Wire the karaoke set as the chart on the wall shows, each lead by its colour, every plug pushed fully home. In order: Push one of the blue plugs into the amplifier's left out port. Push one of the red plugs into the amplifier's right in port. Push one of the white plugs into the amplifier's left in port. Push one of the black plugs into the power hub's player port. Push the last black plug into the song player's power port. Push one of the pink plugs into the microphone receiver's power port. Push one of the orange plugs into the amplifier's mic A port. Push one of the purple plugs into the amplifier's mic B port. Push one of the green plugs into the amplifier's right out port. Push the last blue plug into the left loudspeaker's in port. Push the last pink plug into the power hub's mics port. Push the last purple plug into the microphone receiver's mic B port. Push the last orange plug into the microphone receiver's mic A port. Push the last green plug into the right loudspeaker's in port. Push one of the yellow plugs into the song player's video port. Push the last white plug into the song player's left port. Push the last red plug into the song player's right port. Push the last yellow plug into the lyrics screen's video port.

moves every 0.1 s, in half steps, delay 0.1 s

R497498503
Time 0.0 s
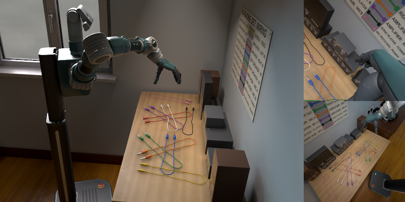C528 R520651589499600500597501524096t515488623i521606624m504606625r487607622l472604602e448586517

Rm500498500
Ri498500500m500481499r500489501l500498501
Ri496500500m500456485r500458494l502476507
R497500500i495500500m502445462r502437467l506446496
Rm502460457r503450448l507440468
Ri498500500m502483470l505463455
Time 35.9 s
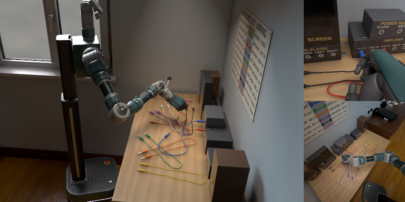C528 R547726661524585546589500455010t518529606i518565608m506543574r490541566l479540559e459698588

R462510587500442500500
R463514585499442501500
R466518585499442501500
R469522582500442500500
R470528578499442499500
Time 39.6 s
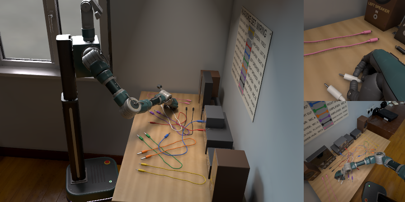C528 R532750700475586543586500550000t517535606i519556608m507543568r490540561l479541555e472698603

R502432480499520501500m500500497r500501497l500500498e500480470
R504412466497536503500e494478459
R508418456499546504500t502510495i502489494m500501498l500501498
R510438447499552507500t502513493i503487492m500501498r499501498
R513452441499556507500t502515492i503486491
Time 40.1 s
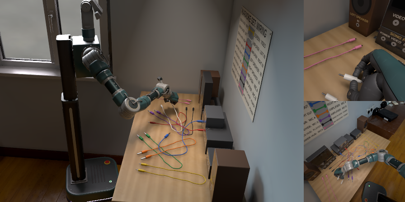C528 R534733693485586548597503525000t517535606i519556608m507544564r490541557l479541552e469694594

R515462438499556507500t503517491i504484489m500501499r499501499
R514472437500556506500t503519489i504482487r500501499
R515480435500556506500t503521487i505480485
R516486434502556507500
R519490434502556507500r500501500
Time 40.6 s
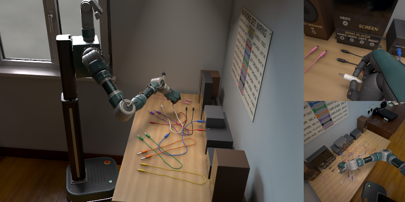C528 R539724676506586551596508475000t517535606i518556608m507545563r490542556l478541551e464696590

R519494434502556507500e496502499
R519500434502556507500
R523504432503556506500
R525508434503556506500
R526510435503556506500
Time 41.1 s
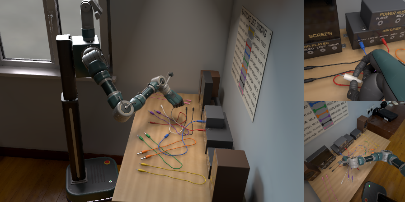C528 R546724658526585545571515432000t517535606i518556609m507545563r490543556l478541551e463698592

R528514436504554504500
R531520436504554504500t503520488i505481486
R532524437506556503500t502515491i503484489m500500499r500500499l500501499e514508526
R538530440504556501500t502513492i503486490e520506532
R542538444504556501500t502510495i503489493
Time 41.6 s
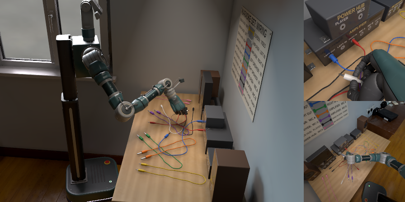C528 R556729640542585532529521407000t517535606i519556609m507545562r490543555l478542550e465700598

R548550449504554501500
R550554459506546500500t502512493i501487491l500500501
R544550472503528500500t502515491i499485489
R530536487t502517490i500483488m500500501
R514518496499502499500t503519488i503482486
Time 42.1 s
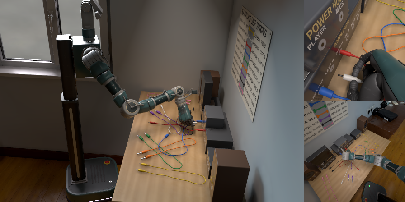C528 R569742628551584517492524403000t517535606i519556609m507545562r490543555l478542551e472702610

hold
Rt503514492i503485490m500500499l500500499
Rt502510495i502489493
Rt502509495i502490493
Rl501500500
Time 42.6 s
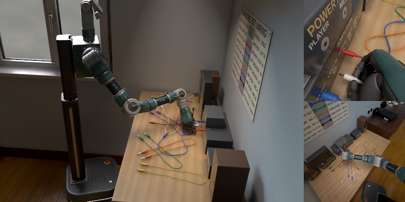C528 R570743628551584517492524403000t517535606i518556608m507545562r490543555l477542550e472702610

R500496497m500500501
R507494493
R510494492
R508496497
R507498501
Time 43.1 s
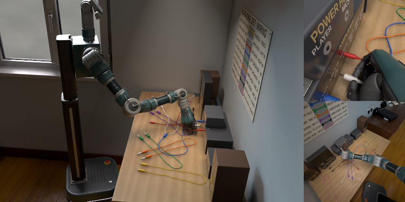C528 R572743627551584517492524403001t518535606i519556608m507545563r490543555l478542550e473701611

R507496501
R504496501
R504496501
hold
Rt502511495i502489493r500500501l500499501
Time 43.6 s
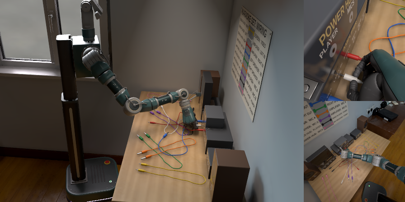C528 R573742627551584517492524403001t517535606i519556608m507545563r490543555l478542550e474700612

R500498500t503513494i503487492
Rt503515492i502485490
Rt503518490i501482487
Rt503515492i503485490
R500498500t503517490i504484488
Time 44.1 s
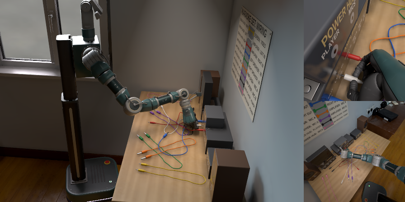C528 R574742627551584517492524403000t517535606i519556608m507545563r490543556l478541551e474700612

R503496500t503516491i503485489
R507494501t503513493i503487491m500500499r499501499
R514494502t503515492i503485490
R517496502t503517490i503484488
R518494500500500494500t504519489i504482487m500500501
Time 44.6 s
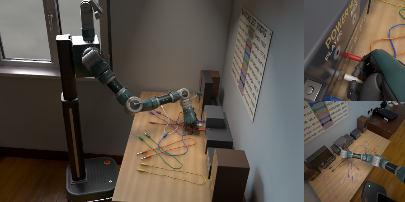C528 R575742627551585517492524403000t517535606i519556608m507545562r490544555l478541551e476699613

R520494502500502492500t505520488i505480485
hold
Ri505480485
R507494501500498497500
hold
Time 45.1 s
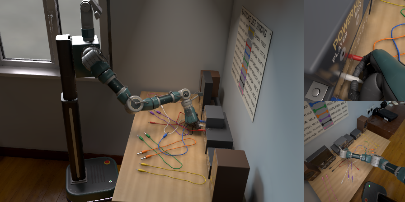C528 R577742627553583516492524403000t516536606i518556608m507545563r489544555l478541551e476699614

hold
R501496501t504515492i503485490
R496498502t501504498i501495497
Rt500499500i500501500
R494496500t500498500
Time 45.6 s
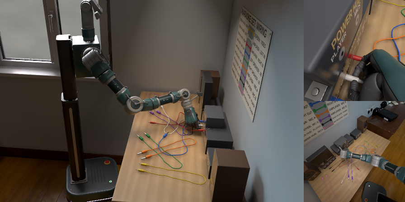C528 R577742627554583516493524403001t516535606i519557609m507545563r489544555l478541551e476700613

R486488504t500498500i500502500e496498486
R474472508500498500500t500497500i500502500
R452446529497488500500t500494500i499508499m500499502r500499502l500500501
R438428554494478500500t501495501i499508499m500499506r500499504l501499504
R442430582492466500500t501498500i499505499r500499505l501499503
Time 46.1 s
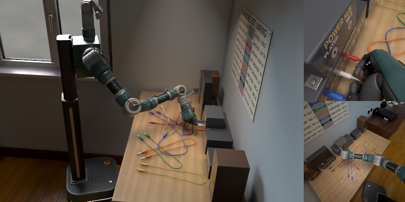C528 R568732632553583519500522402011t516529606i518565608m507544565r490543557l478541552e472701607

R456444603490458499500t501500500m500500506r500498507l501498505e501498499
R472464620489454498500m500500506l500500503e514496515
R488480627489452498500r500500502l500500503e520496532
R501496630487452496500r500500502e522498544
R509506627488452495500e524498548
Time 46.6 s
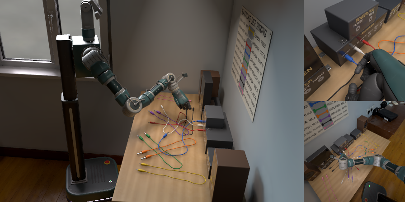C528 R562724663544584530539512409011t517529606i517566608m507544574r490541564l478540558e475700613

R518522624490452493500l501500501e522498550
R529534617491452492500r500499501e521498551
R539554606491454492500e518496551
R546568587493458493500l500499501
R540566555497472494500
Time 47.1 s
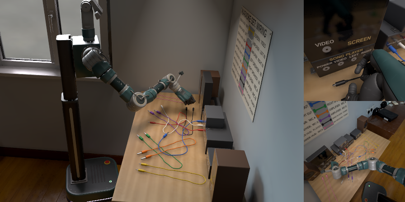C528 R570735692534585539574501432011t517529606i517566608m507544574r490540566l479540559e480699627

R530550524
R514528505501498499500
R506510500
hold
R497500500
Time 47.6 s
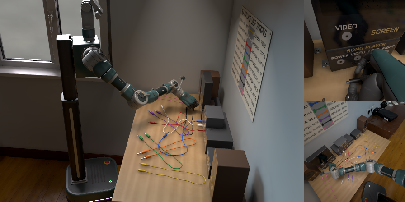C528 R574742695533585541577500436011t517529606i517566608m507544574r490540566l478539559e481699631

R499502499
R503512494
R509524490
R507530493
R501528496
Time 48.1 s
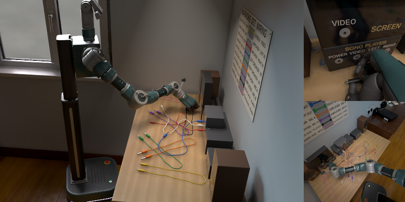C528 R576747694533585541577500436011t517529606i517566608m507544574r490540566l478539559e480700632

R499524499
R497518500
R499510501
hold
hold
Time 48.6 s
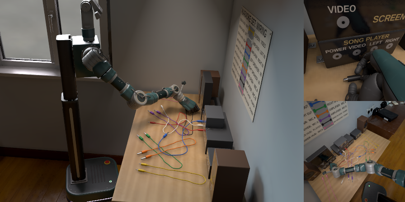C528 R576750693534585541577500436011t517529606i517566608m507544574r490540566l478539559e480701633

R496502502t500502500i500497500
R496498502t500505500i500495500
hold
Ri501495500
Rt500501500i500499500
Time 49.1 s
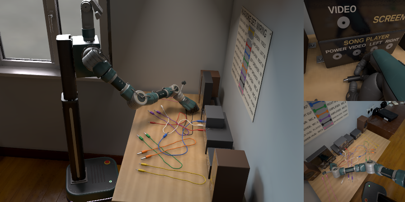C528 R576750693534585541577500436005t517533606i518562608m507544574r490540566l478539559e480701633

Rt501505497i502492496m500500499r500500499l501500499
Rt502514492i503485491m500500497r500500497l501500497
Rt503519488i504480487
Rt502518489i503481488m500500497r500500497l501501497
Rt502518490m500500497r500500497l501501498
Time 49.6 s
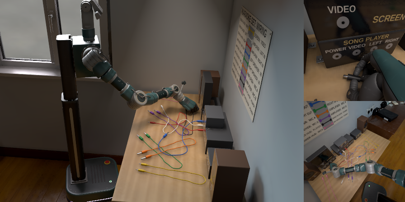C528 R576750693533585541577500436000t518536605i519558607m507544571r490540563l479539556e479701633

Ri504481488m500500497l501501498
Rt502518489i504480487m500500497r500501497l500500498
Rt502519488m500500497l500500498
Rm500500497r500501497l500500498
hold
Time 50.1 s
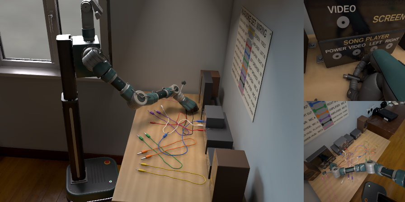C528 R576750693533585541577500436000t518536606i518558608m507544566r490540558l478540553e479701633

Ri504481487m500500497r500501498l500501498
Rt501514491i503484490
R499496501t501510495i503488494m500501498r500501498
R494488500t501509495i502489494r500501499l500501499
R487466496r500502499e503494481
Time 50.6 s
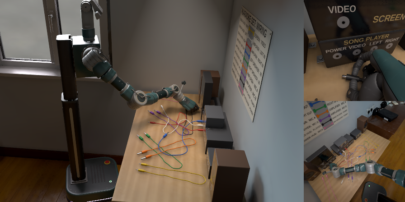C528 R575749694533585541577500436000t517535607i525556608m507545562r490541556l478541551e479701632

R473430489499506499500i496490494e504492466
R462402476499514499500t502511494i499489494e502490459
R456398463499520501500t502513492i501487492
R453404447500526503500t502515491i502485491
R454414434500530503500t502518489i502484489
